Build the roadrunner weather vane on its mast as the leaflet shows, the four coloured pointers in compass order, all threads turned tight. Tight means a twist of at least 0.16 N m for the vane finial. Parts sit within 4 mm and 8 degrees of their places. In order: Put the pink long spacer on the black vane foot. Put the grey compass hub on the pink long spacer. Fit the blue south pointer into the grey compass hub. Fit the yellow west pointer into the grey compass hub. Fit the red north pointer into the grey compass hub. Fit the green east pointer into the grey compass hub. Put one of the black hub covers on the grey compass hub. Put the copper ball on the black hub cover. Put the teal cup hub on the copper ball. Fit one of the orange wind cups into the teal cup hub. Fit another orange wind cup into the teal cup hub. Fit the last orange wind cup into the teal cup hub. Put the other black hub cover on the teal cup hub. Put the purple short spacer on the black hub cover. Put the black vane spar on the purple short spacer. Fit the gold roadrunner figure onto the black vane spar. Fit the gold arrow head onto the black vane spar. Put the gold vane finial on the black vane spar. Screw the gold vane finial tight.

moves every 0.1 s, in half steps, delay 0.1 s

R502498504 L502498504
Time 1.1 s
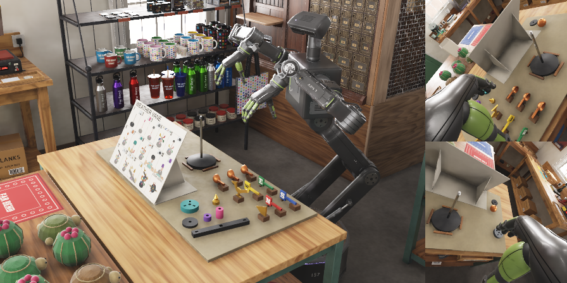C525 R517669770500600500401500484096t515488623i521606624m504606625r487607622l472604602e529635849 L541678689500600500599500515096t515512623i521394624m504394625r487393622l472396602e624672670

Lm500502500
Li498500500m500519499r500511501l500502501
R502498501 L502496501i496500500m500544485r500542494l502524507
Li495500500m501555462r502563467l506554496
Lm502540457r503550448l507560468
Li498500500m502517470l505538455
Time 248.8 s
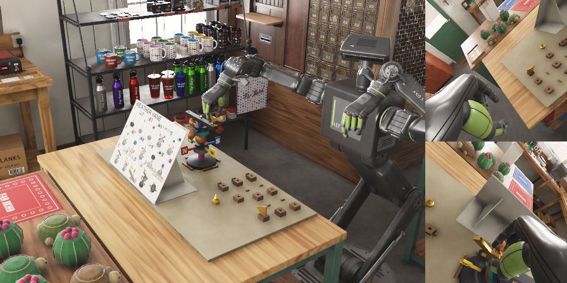C525 R497685705497600505417500445008t515530624i515563626m507543571r490541561l479539556e541656788 L610662616500600500592500540021t515478624i515428626m506457574r490460566l479461559e687656592

Rm500500502r500500502
Rr500500502l500500502
R501496502t500498500i500502500r500500502
R503480501r500500502
R503462501e504480495
R504448500r500499501l501500501
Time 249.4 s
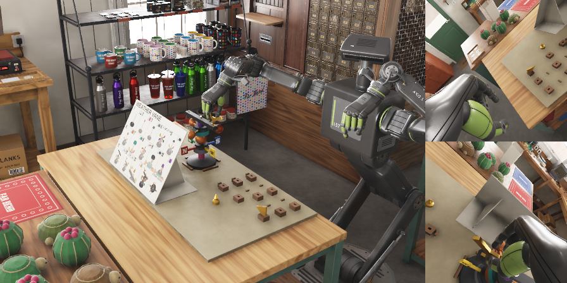C525 R497684705497600505417500445007t515531624i515562626m507543574r490541565l478539559e541655787 L610662616500600500592500540021t515478624i515428626m506457574r490460566l479461559e687656592

R505444497
R508452489497500499500
R512464480
R527472453
R541476425
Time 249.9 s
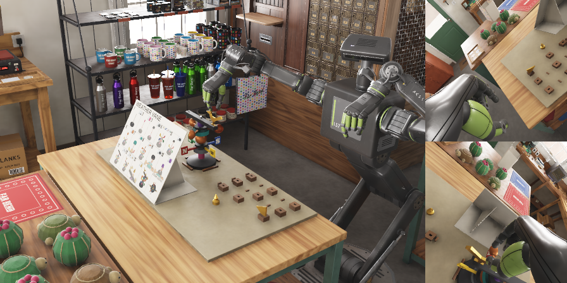C525 R499672702497600503417500445007t515530624i515563626m507543574r490540566l479539560e542650783 L610662616500600500592500540021t515478624i515428626m506457574r490460566l479461559e687656592

R553480400e496464422
R557486389e501462410
R560490385497500499500e505468406
R563494386e510474401
R561496387497500499500e514480397
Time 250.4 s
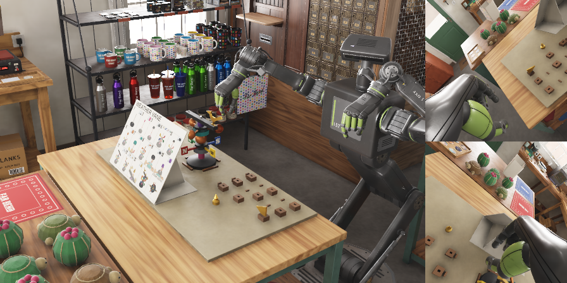C525 R512668676498600503417500445007t515530624i515563626m507543574r490540566l479539560e541641762 L610662616500600500592500540021t515478624i515428626m506457574r490460566l479461559e687656592

R561496387e521484393
R560498385497500499500e531488390
R560498385e540492389
R561500387496500500500e547500390
R560506389e555508392
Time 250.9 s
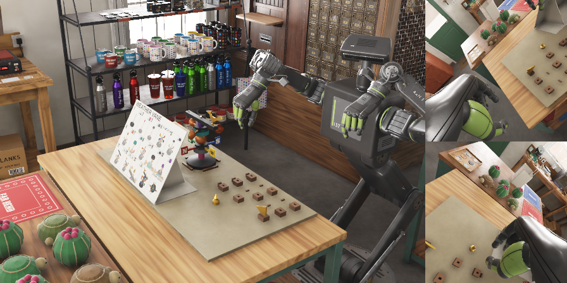C525 R528668644499600502417501445007t515530624i515563626m507543574r490540566l479539560e549637732 L610662616500600500592500540021t515478624i515428626m506457574r490460566l479461559e687656592

R558526393e559520395
R553548400497498499500
R544578421e530556426
R528604448
R511620478e480572481
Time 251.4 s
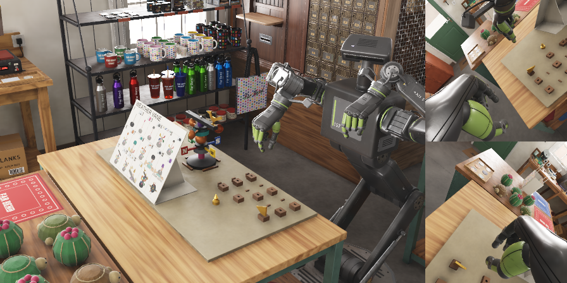C525 R543679616500600501417501444007t515530624i515563626m507543574r490540566l479539560e562644706 L611662616500600500592500540021t515478624i515428626m506457574r490460566l479461559e687656592

R501626502e464576501
R494628519e457582512
R490626528e460582518
R489610526e468580517
R492592523e478572514
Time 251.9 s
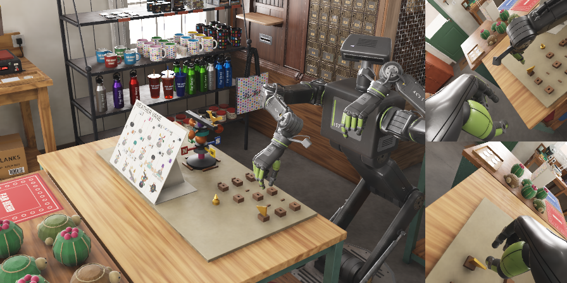C525 R544713615500600500417500444007t515530624i515563626m507543574r490540566l479539560e553665707 L610662616500600500592500540021t515478624i515428626m506457574r490460566l479461559e687656592

R494564517
R496540514501500502500
R498520508
hold
hold
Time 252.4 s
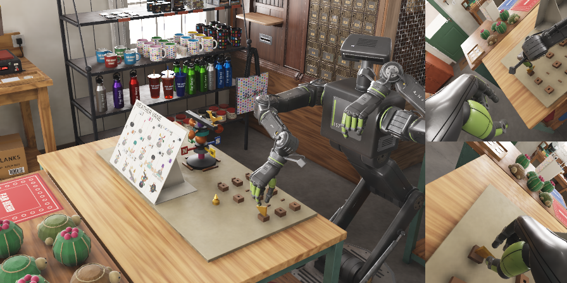C525 R542729619500600500417500444007t515530624i515563626m507543574r490540566l479539560e549676710 L610662616500600500592500540021t515478624i515428626m506457574r490460566l479461559e687656592

hold
hold
hold
R500496504
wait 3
R499512503
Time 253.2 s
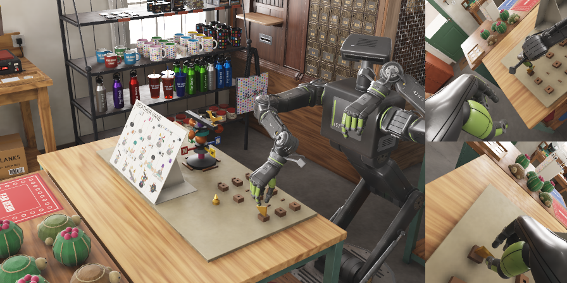C525 R542729619500600500417500444007t515530624i515563626m507543574r490540566l479539560e549676710 L610662616500600500592500540021t515478624i515428626m506457574r490460566l479461559e687656592

R499528503t500505500i501494500
R501534502499498498500
R501528502t500505500i501493500
R499516503t500504500i501494500
Rt499504500i500494499
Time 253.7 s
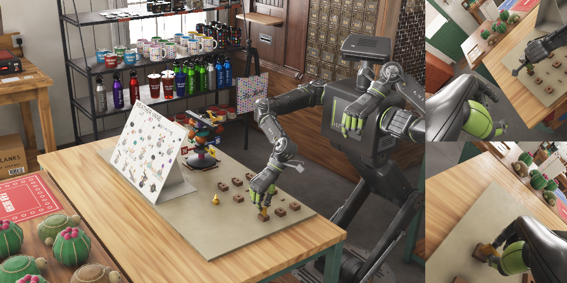C525 R542735619500600500417500444000t515535624i516557626m507543574r490540566l479539560e549680710 L610662616500600500592500540021t515478624i515428626m506457574r490460566l479461559e687656592

Rt500505500i500497499
Rt500504498i500494498l500500499
Rt501509496i502489496m500500497r500500498l500500498
R501494502t502512495i503485494r500500497l501500497
R501482502m500500497r500500497
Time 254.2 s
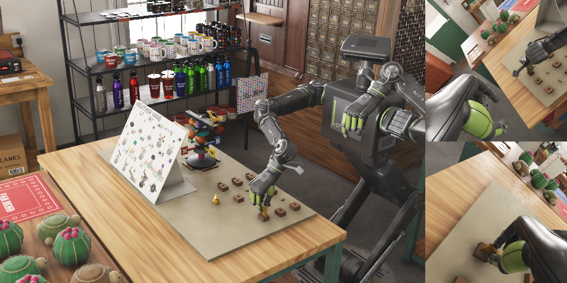C525 R542736619500600500417500444000t515537624i516554626m507543573r490540566l479539559e549681710 L610662616500600500592500540021t515478624i515428626m506457574r490460566l479461559e687656592

R501468502t501512496i502487495m500500497r500500497l501501497
R502464504m500500497r500500497
R502468504m500500497r500500497l500500498
R499480503m500500497r500500497l500500498
hold
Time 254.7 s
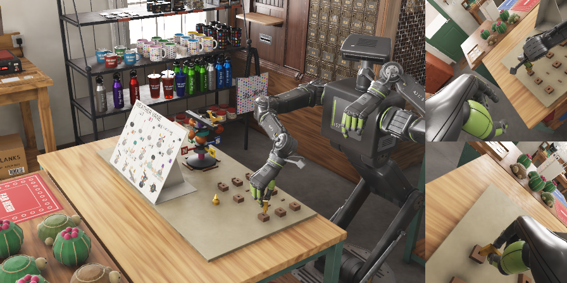C525 R542730619500600500417500444000t515537624i517553626m507543568r490540561l479540555e549677710 L610662616500600500592500540021t515478624i515428626m506457574r490460566l479461559e687656592

Rm500500497r500501497l500501498
hold
hold
Rt502512496m500501498r500501499l500501499
R497488506e500488500
R488474516
